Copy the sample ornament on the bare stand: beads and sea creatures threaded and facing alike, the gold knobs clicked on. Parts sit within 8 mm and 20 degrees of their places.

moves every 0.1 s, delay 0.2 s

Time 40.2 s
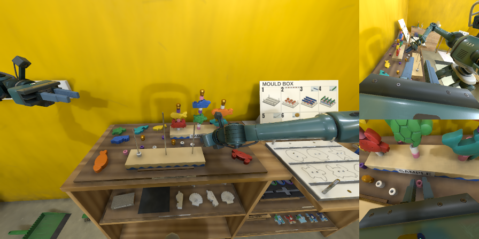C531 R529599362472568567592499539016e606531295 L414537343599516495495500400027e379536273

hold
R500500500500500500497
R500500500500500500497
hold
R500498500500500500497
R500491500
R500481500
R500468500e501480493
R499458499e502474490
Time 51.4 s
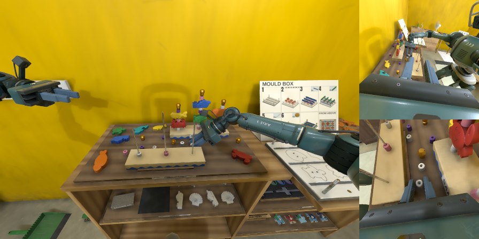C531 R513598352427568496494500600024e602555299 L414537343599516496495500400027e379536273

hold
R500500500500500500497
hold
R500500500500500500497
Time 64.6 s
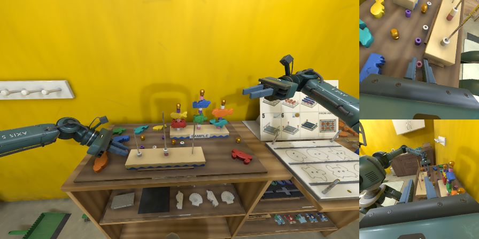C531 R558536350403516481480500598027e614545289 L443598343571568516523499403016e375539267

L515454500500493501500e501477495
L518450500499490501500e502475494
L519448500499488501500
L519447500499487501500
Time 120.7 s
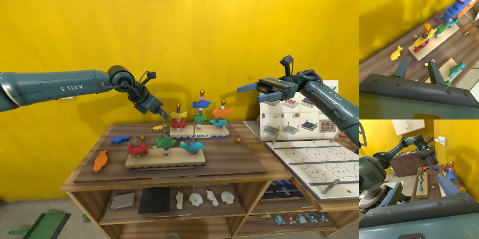C531 R559537350403516481480500598091e613551290 L482567364544578543566504425049e401520289

L499538509499516499497
L499528507499510500500
L499520505500506500497
L500509502
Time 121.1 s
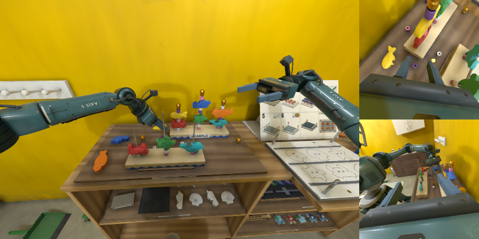C531 R559537350403516481480500598091e613551290 L481584368556579526543500410043e402537295

L500503501500501500497
hold
L500500500500500500497
hold
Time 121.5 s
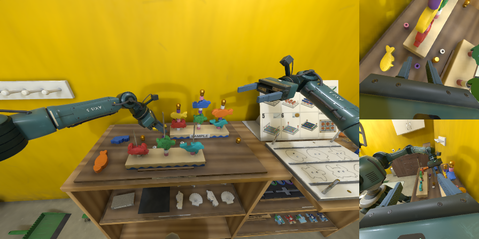C531 R559537350403516481480500598091e613551290 L481588369557579524540500408037e403541296

hold
hold
L501508500
L501516499
L501522499
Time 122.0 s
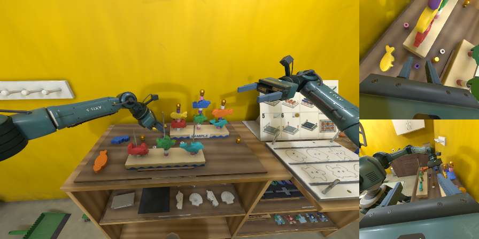C531 R559537350403516481480500598091e613551290 L481588369557579524540500408034e403541296

L501521500
L501518500
L500513500
L500507500
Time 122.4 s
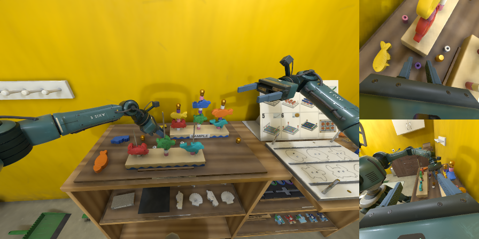C531 R559537350403516481480500598091e613551290 L482597368557579524540500408034e404544296

L500503500
hold
L500500500500500500497
hold
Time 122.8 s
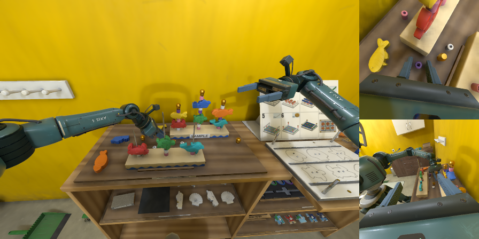C531 R559537350403516481480500598091e613551290 L482600368557579524540500408034e404546297

L500500500500500500497
Le500496501
L500500500500500500497
hold
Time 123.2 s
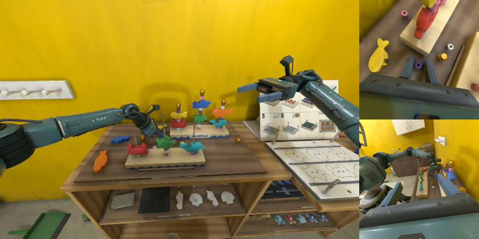C531 R559537350403516481480500598091e613551290 L482600368557579524540500408028e404546297

L500500500500500500497
hold
L500500500500500500497
hold
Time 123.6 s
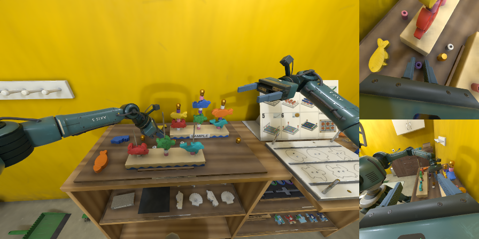C531 R559537350403516481480500598091e613551290 L482600368557579524540500408022e404545297

L500500500500500500497
hold
L500500500500500500497
hold
L500500500500500500497
L500500500500500500497
L500500500500500500497
L500500500500500500497
hold
L500499500
L500492499500500500497
L500482498
L502471494
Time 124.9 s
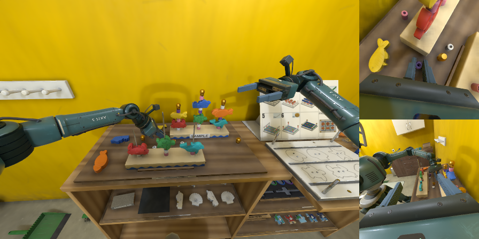C531 R559537350403516481480500598091e613551290 L482599368557579524540500408017e404545297

L504464489500501500500
L505457483500503501500
L506453480500504501500
L507451478500505500500
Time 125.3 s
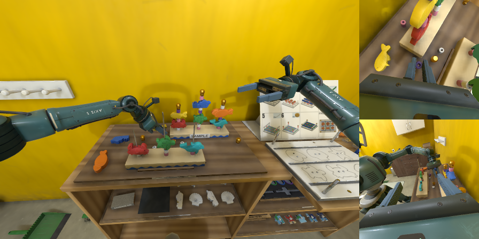C531 R559537350403516481480500598091e613551290 L483589366557579524539500408017e402540295

L507451478500505500500
L506451479500505500500e499475493
L507450479500505500500
L507451478500505500500
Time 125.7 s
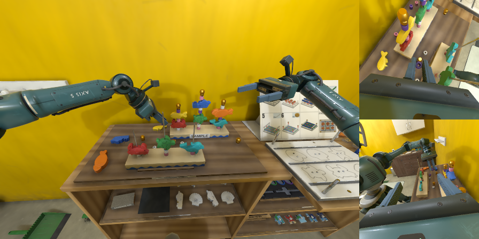C531 R559537350403516481480500598091e613551290 L485568357558579521533501406017e400530293

L508454476499505500500
L509465472499504500500
L510476470500503500500
L508488474500502500500
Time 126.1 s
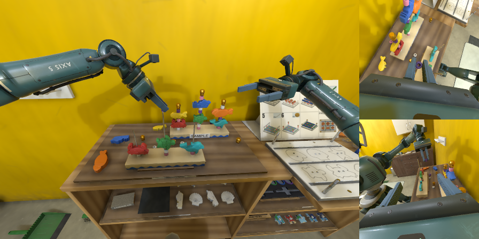C531 R559536350403516481480500598091e613551290 L488548348559579517527500404017e401521290

L506496481
L503500490
L501500497
hold
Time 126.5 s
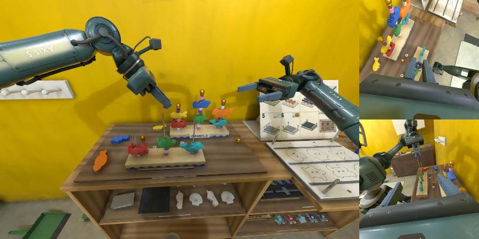C531 R559536350403516481480500598091e613551290 L492541338559579515524500403017e399517287

hold
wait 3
L499500499
L497501498500501500500
L495502498
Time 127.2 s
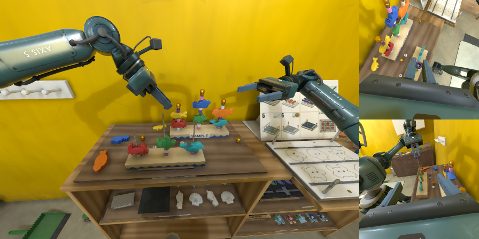C531 R559536350403516481480500598091e613551290 L492541337559579515524500403017e399517287

L495502498
L495503498
L496503498
L496504499500500499500
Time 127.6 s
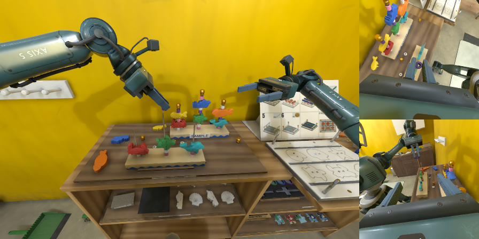C531 R559536350403516481480500598091e613551290 L490542336560579514523500403017e398518286

L498505499
L499505500
L501506500
L501506500
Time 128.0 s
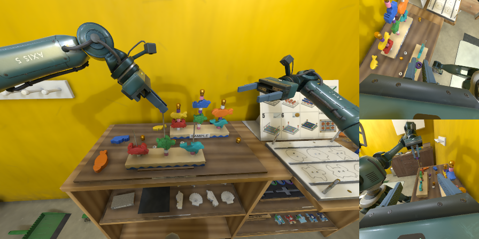C531 R559536350403516481480500598091e613551290 L489543335560578514523500403017e396519285

L500506500
L500505500
L500503500
hold
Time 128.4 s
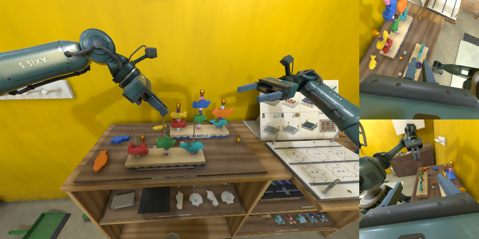C531 R559536350403516481480500598091e613551290 L489546335560579514523500403017e396520286

L500500500500500500497
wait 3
L500507500
L500515500e497503499
L499523500
L499526500
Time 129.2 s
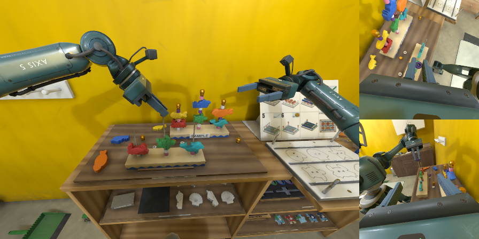C531 R559536350403516481480500598091e613551290 L489547335560579514523500403017e395521286

L500529500500500500497
L500528501
L500525501
L499520500
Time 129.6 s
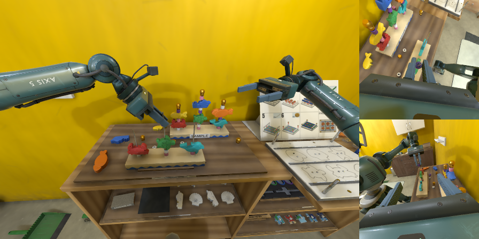C531 R559537350403516481480500598091e613551290 L489556335560579514523500403017e394525286

L500514500
L500510500500500501510
L500505500
hold
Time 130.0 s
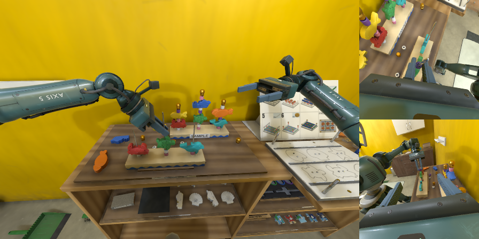C531 R559537350403516481480500598091e613551290 L489566335560579514523500403017e393529286

hold
hold
hold
R492502501501501499497 L495493499
R483505502501501496500 L490485498
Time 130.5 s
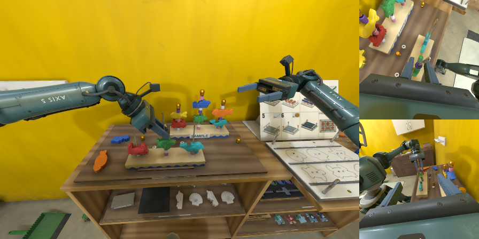C531 R559537350403516481480500598091e613551290 L489568335560579514523500403027e393529286

R472509502502502492497 L488477497500500499500
R464511503502503489500 L487473497500501497500e491493489
R457514503503503485497e495492505 L482471499500502494500
R452517504505504481500e492486509 L474472502501504491500
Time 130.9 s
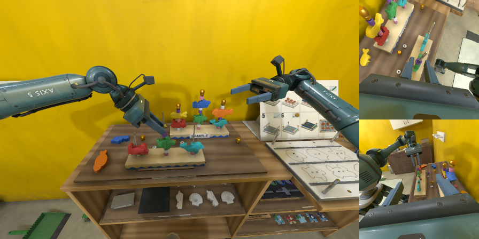C531 R550539351404524483483500598085e612551290 L485561334560578514523500403027e391528284

R450518505506505479497 L463478505501505488500
R451518505506505478500 L455485507500505486500
R451517505505505478497 L452488507500506485500
R451517505505505479500 L451488507501507484500
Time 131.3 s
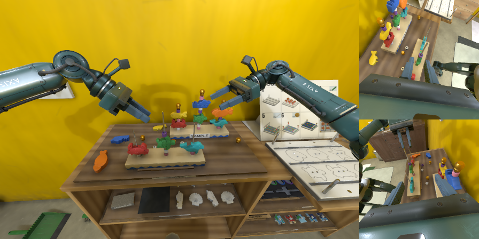C531 R530546353414549491488497599079e609546294 L472550336572569511517498402027e384530277

R452516504505505481497 L451488506502507483500
R454517504504504483500 L450488506502506482500
R464524503503503488497 L450487507501506483500e495510492
R477532502502502494500 L450487507501506484500
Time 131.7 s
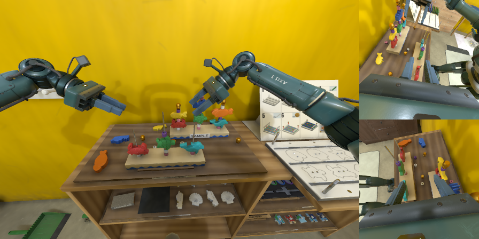C531 R510553354431573501493493599073e597539302 L451546338587550505508497400027e377539269

R491536501501501498497 L451487507502505485500
R497535501 L452488507502504486500
R500534501500500500497 L455490506501504488500
R501534500 L462492505501503491500
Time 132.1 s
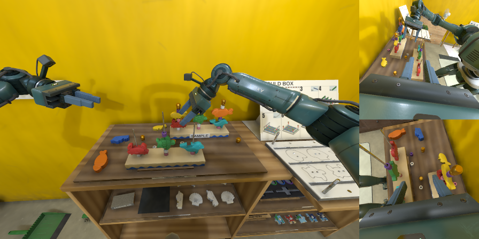C531 R501566355438578504494491599067e590540306 L430540341596528499500499400027e375543268

R501533500500500500497 L473494504500502494500
R500532500e503513498 L482496503500501497500
R500527500500500500497e503509498 L491498502500501499500
R501519500
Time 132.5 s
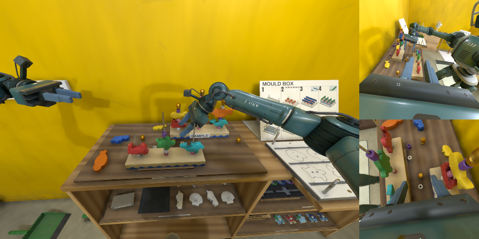C531 R501580355438578504494491599061e592547306 L415537343599516496496500400027e378544273

R501510500500500500497
hold
R500500500500500500497
hold
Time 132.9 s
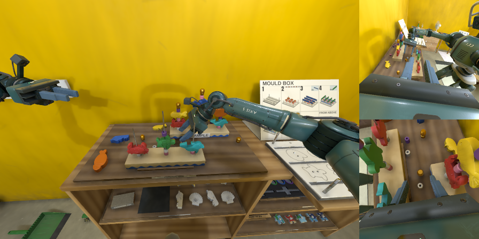C531 R501587355438578504494491599055e592549305 L414536343599515496496500400027e380543274

R500500500500500500497
hold
R500500500500500500497
hold
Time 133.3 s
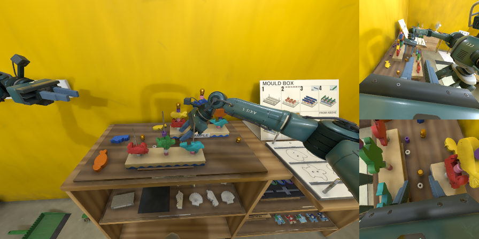C531 R501587355438578504494491599049e592549305 L414536343599515496496500400027e380543274

R500500500500500500497
hold
R500500500500500500497
hold
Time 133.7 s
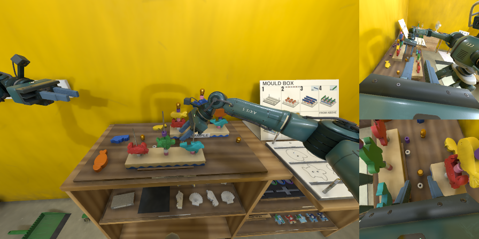C531 R501587355438578504494491599043e592549305 L414536343599515496496500400027e380543274

R500500500500500500497
hold
R500501500500500500497
R500507500
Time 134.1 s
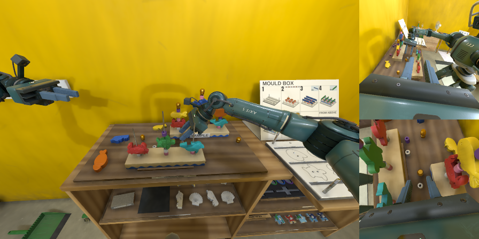C531 R501587355438578504494491599037e592549305 L414536343599515496496500400027e380543274

R499515500499500500500
R500521500
R500522500
R500517501
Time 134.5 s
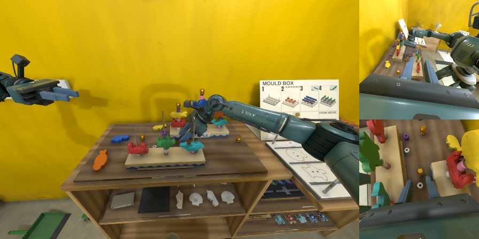C531 R501590355438578503494491599034e592551305 L414536343599515496496500400027e380543274

R500512500500500500497
R500507500
hold
R500501500
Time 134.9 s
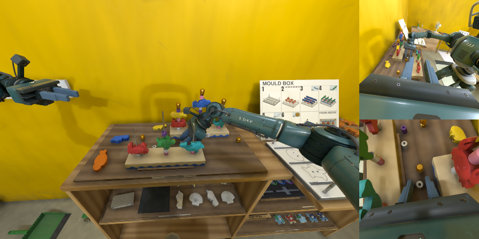C531 R501597355438578503494492599031e592554305 L414536343599515496496500400027e380543274

R500500500500500500497
hold
R500500500500500500497
hold
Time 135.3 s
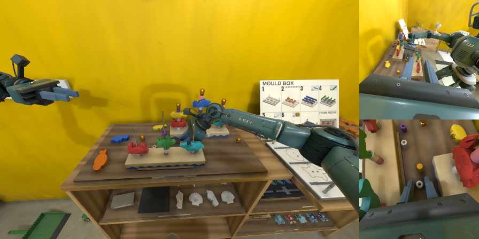C531 R501598355438578503494492599028e592555305 L414536343599515496496500400027e380543274

R500500500500500500497
hold
R500500500500500500497
hold
